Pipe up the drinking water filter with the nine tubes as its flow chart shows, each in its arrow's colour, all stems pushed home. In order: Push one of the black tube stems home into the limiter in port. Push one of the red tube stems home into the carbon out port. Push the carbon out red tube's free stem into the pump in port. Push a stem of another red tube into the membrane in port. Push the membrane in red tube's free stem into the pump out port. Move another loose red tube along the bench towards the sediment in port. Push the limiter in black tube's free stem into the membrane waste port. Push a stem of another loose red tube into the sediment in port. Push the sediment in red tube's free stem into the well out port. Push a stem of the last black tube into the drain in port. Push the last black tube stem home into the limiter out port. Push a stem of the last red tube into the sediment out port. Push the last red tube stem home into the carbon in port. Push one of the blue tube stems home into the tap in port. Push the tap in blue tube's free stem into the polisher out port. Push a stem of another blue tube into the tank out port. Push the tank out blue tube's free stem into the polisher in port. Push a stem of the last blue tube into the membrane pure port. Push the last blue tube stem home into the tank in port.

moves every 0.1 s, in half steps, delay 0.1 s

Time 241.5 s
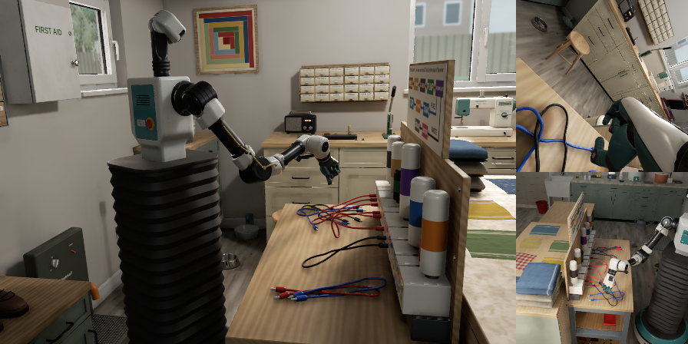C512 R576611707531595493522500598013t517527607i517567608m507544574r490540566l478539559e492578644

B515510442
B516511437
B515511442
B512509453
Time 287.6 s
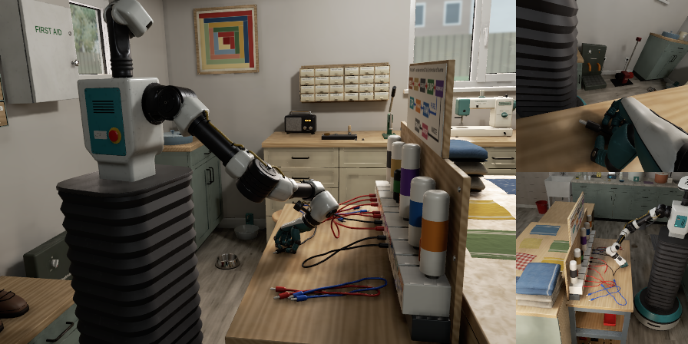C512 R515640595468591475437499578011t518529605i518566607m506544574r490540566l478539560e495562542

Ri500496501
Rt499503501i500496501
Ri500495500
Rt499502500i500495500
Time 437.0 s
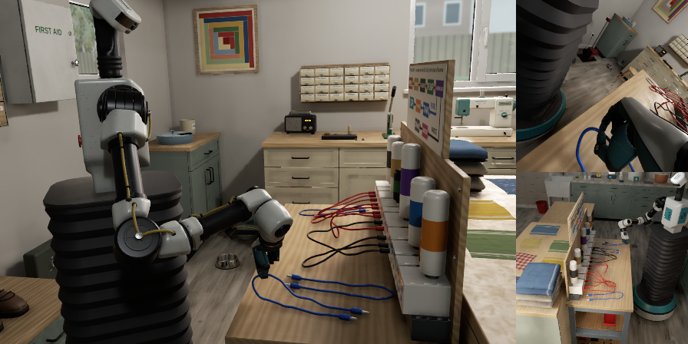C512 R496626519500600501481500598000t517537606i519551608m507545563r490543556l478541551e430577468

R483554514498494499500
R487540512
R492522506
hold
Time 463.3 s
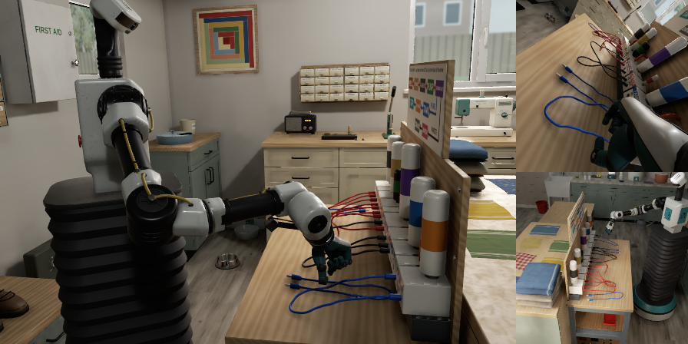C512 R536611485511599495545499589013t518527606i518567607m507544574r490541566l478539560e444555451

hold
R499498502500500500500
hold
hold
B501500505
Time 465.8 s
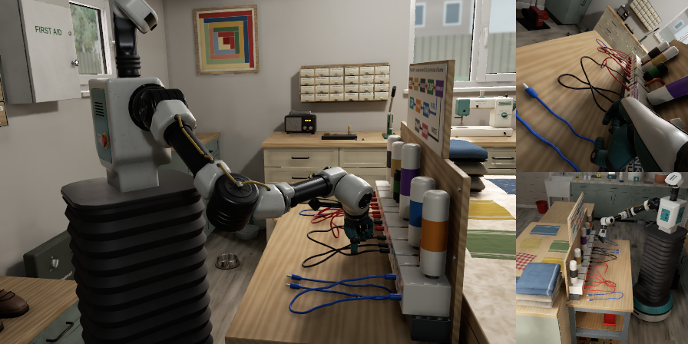C512 R560612526507600499521500598013t518527606i518567607m507544574r490541566l478539560e482556469

R419542497512512539500
R412548496513514543500
R413548497512514542500
R423542498511512536500
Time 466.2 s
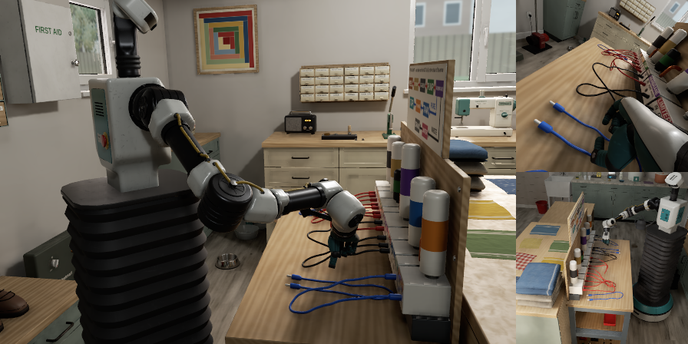C512 R544621526483598506529499596013t518527606i518567607m507544574r490541566l478539560e478554465

R433534498511510530500
R448526500509508523500
R462518502509506518500
R477510502
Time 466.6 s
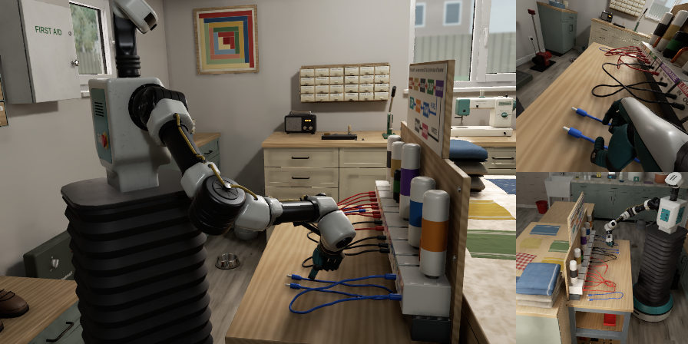C512 R531628525466593514535498594013t518527606i518567607m507544574r490541566l478539560e475555463

hold
hold
hold
R489512504499498502500
R478528507500496503500t500503499i500497499m500500499l501500499
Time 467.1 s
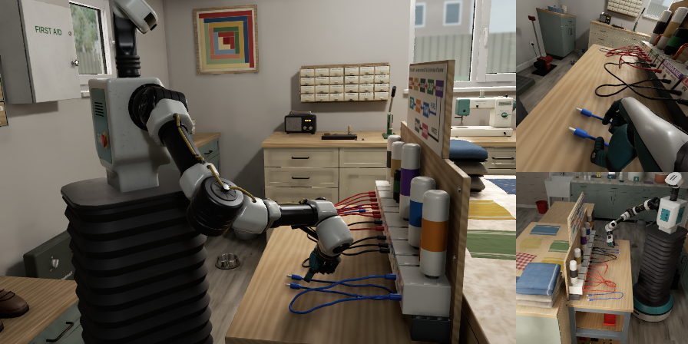C512 R529629525463591516536498593013t518527606i518567607m507544574r490541566l478539560e474555463

R472542511500494503500t500501500i499500500m499500500l501500500
R475544510t500504499i500497499m500500499l500500499
R484540507499498502500t500500501i500500501m500500501l500500501
R490532502t500499500
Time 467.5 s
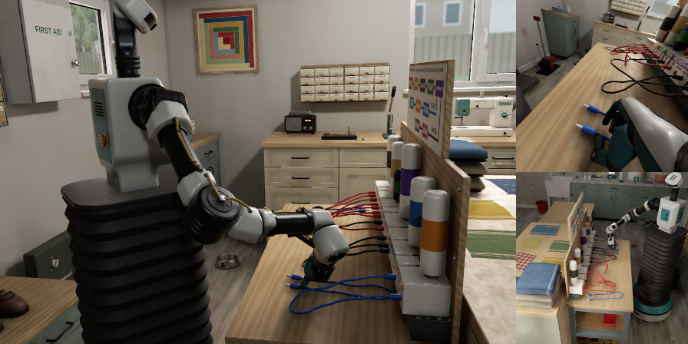C512 R525636527461591515533498594010t518529606i518565607m506544574r490541566l479539559e471562466

R496518502
Rt500499500
R499500502
Ri500501500
hold
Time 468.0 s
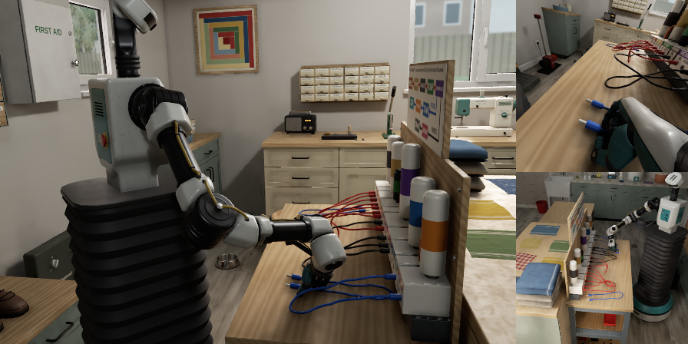C512 R524640527461591515533499594011t518529606i518565608m506543575r490541566l479539560e469565469

Rt500504501i501495500
Ri500495500
Ri500495500
Rt499503500i500495500
hold
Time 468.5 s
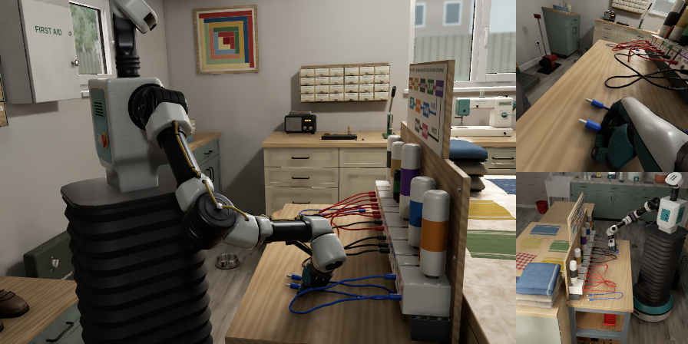C512 R524640527461591515533499594005t518532606i518560608m506544575r490541566l479539560e469565469

Rt499499500i501495500
Rt499497500i500495500
Ri500495500
Ri501495500
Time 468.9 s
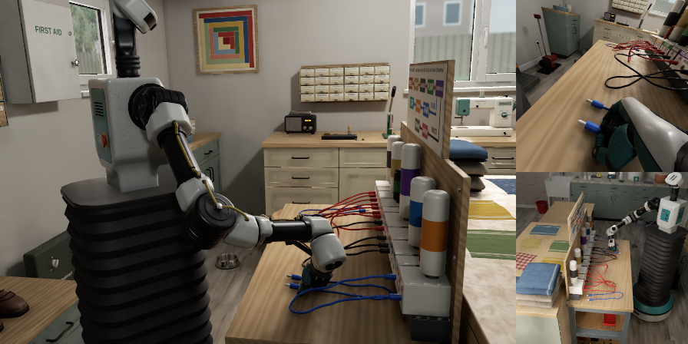C512 R524640527461591515533499594002t518532606i519554608m506543575r490541566l479539560e469566469

Ri501496500
Ri501496499
Rt500504499i500496497m500500499l500500499
Rt501516493i502487490m500500497r500500498l500500497
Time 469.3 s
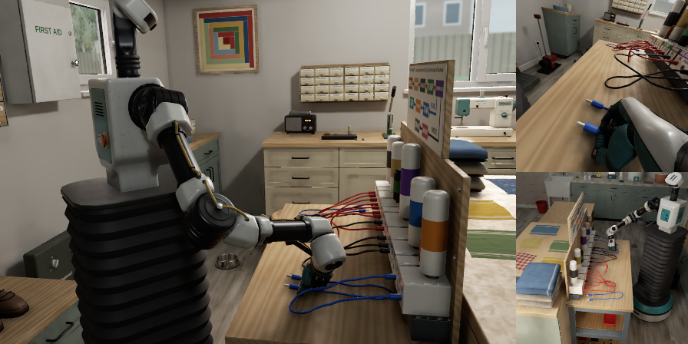C512 R524640527461591515533499594001t518531606i520550608m506544575r490541566l479539560e469566469

Rt503525486i505479481r500500497l501500497
Rt503525485i506478480m500500497r500500497
Rt503524484i506477479m500500497r500500497l501501497
Rt502522486i505478482m500500497r500500497
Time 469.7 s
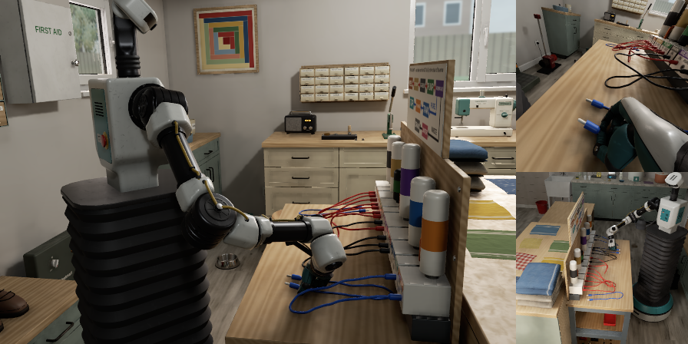C512 R524640527461591515533499594000t518536605i519550607m506544571r490541563l479539557e469566469

Rt503522486m500500497l500500498
Rt502518490i504481486m500500497r500501497l500500498
Rt503520487i505479483m500500497l500500498
Rt503523485i506477480m500500497r500501497l500501498
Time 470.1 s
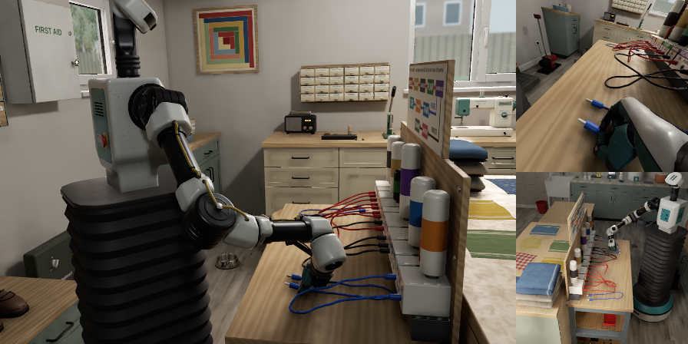C512 R524640527461591515533499594000t518536606i519550608m507544567r490541559l479540554e469565469

Rt503525482i506475477m500500497l500501498
R499488502t504526481i507475476r500501498
R499468502m500501498l500501499
R503448503498506499500t503525483i506476478r499501499
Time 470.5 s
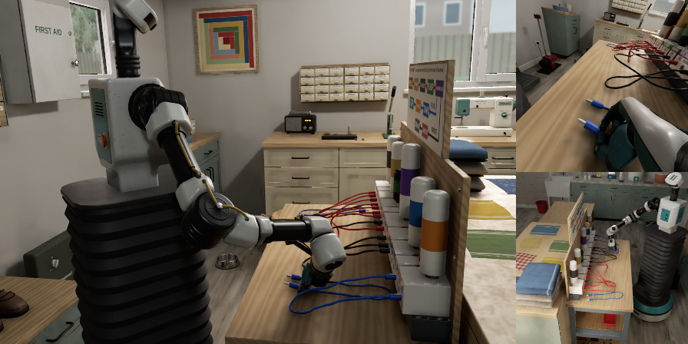C512 R524639527461591515533499594000t518536606i519550608m507544564r490542556l478541551e469565469

R506438505498520496500t503521486i506478482m500501498r499501499l500501499
R509442508497538495500t502517490i504481486m500501498r500501498l500501498
R511456509495552493500t501514492i503485489
R512468510495558493500t502515492i504484488l501500500
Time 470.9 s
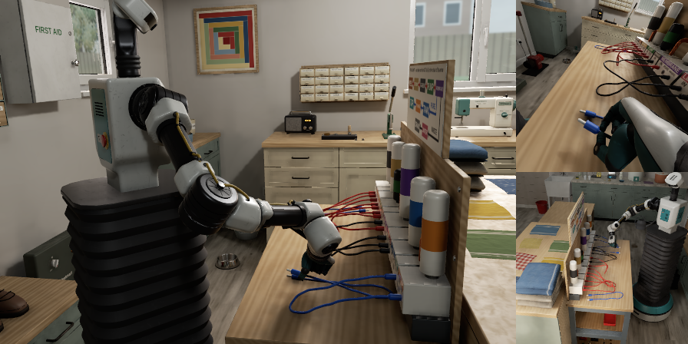C512 R526629527466592519548500588000t518536606i519550608m507545561r490543555l478543550e471553459

R511478512495554493500t502518489i504482485m500500501r500500501
R510480513497550495500
R508484512497544495500
R509484511495544496500t503521487i505480483
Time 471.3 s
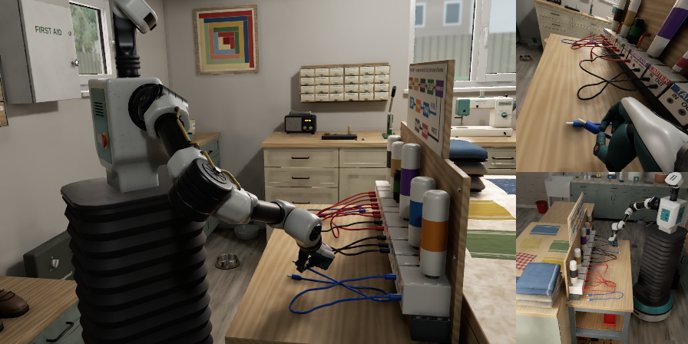C512 R529625529477594526575500566000t518535606i519550608m507546562r490543555l478542550e468544453

R512484510495548496500t503523485i506478481
R515484510493554496500
R518484507493560496500
R520484507494564498500t503525483i506476478
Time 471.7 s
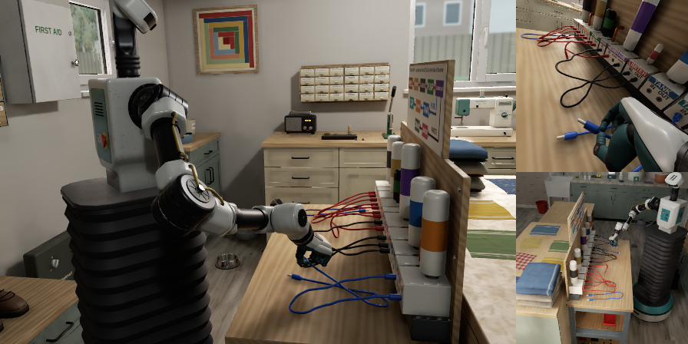C512 R531623531488595528592500539000t518535606i519550608m507546562r490543555l478542550e459552454

R526486504494566498500t504527480i507475475
R527488502496566499500
R530490499496566499500
R531494495497566500500l500499501
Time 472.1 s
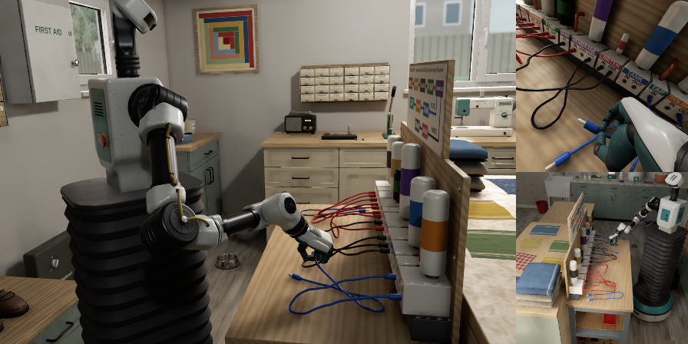C512 R536620531501596528600500498000t518536606i519550608m507546562r490543555l478542550e449568464

R534496494498566499500
R535496493500566500500
R536496491500564500500
R539496488501564498500
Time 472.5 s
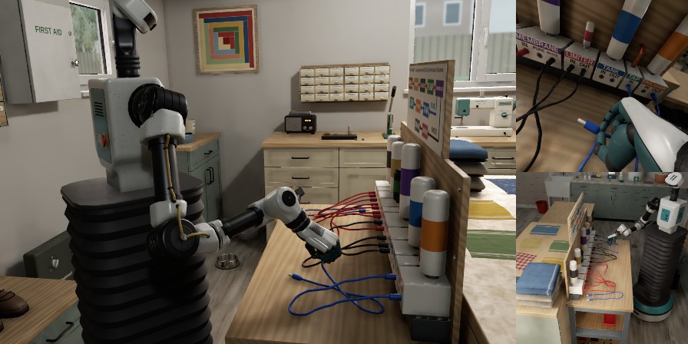C512 R543620529512596525590500456000t518536606i519550608m507546562r490543556l478541551e446582482

R539498488500564497500
R540498487501566496500t503524484i506477480l500501500
R539498486501566496500t503522485i506478481
R540500484501566496500
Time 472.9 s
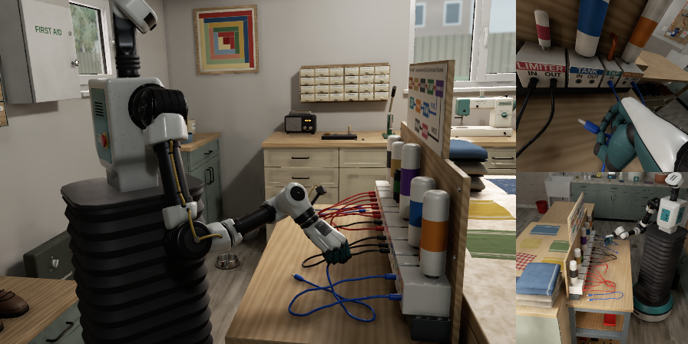C512 R551620526523595519563500423000t518536606i519550608m507546562r490543556l478542551e452588498

R543500484501564496500t502519489i504481485m500500499r499501499l500500499
R543500484502562494500t502514492i504485489
R541500483501560493500
R537502484501556493500m500500501l501500500
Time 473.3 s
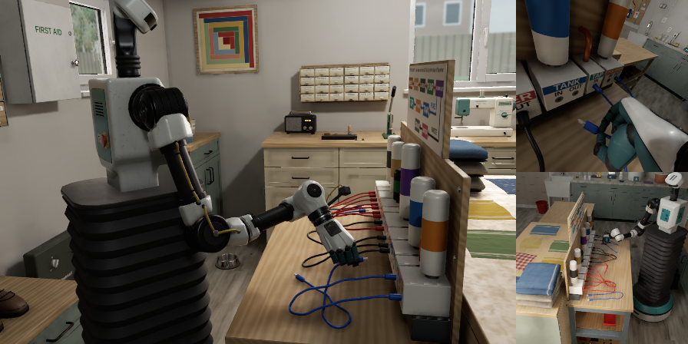C512 R559620522532594509526500404000t518535607i519550609m507546561r489544555l477542550e462588510

R533500486500550494500r500499501l501500501
R526500488500540494500
R522498490500530497500
R514498493500520497500
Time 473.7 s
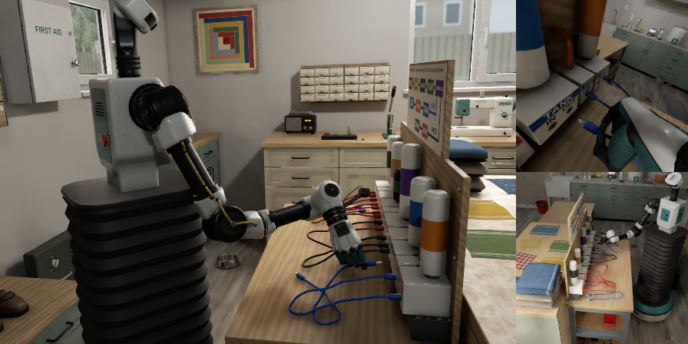C512 R566621519537593497494500400000t518535606i519550609m507546562r490543556l478542551e474585520

hold
hold
hold
hold
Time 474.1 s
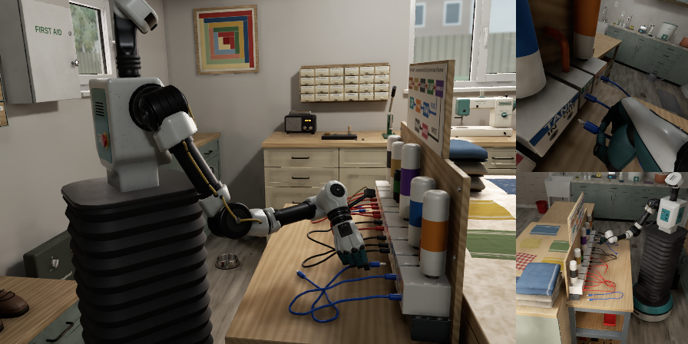C512 R568621519537593496489500401000t518535606i519550609m507546562r490543556l478542551e476584521

hold
R496496502
hold
hold
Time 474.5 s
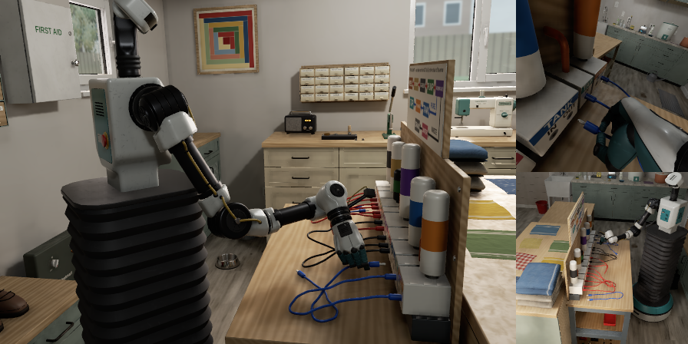C512 R567621519537593496489500401000t518535606i519550609m507546562r490543556l478542551e476584521

hold
R504496498502502507500
R510496495502504513500
R518494494501506514500
R520496496501504511500
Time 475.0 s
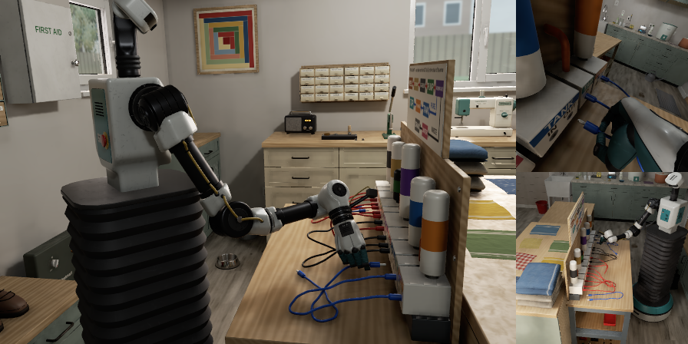C512 R568621518534594496488500401000t518535606i519550609m507546562r490543556l478542551e478583521

R518496497
R513496498
R510496498
R510494498
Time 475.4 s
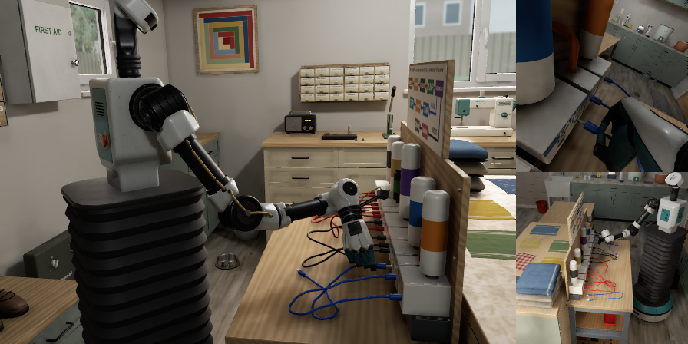C512 R572621517529596496486500401000t518535606i519550609m507546562r490543556l478542551e483580523

R510496498
R507496498
R510496498498500496500t502516491i504484487
R514494499499500492500t502519489i504482485
